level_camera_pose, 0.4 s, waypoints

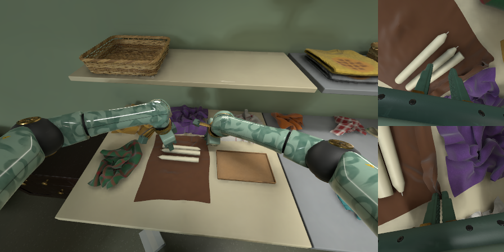R 87 554 461, -17 88 44, 7 -43 90, 6. L -85 518 391, 8 99 12, -46 -7 88, 32. Base. Head 6 46. Camera 1406, 0 72 70, 100 0 0
R522638365483588544507457590006 L479630348508599512454493588032 B500500500 E500500

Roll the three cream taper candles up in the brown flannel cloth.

R522638365483588544507457590007 L473629353509598519429493570035
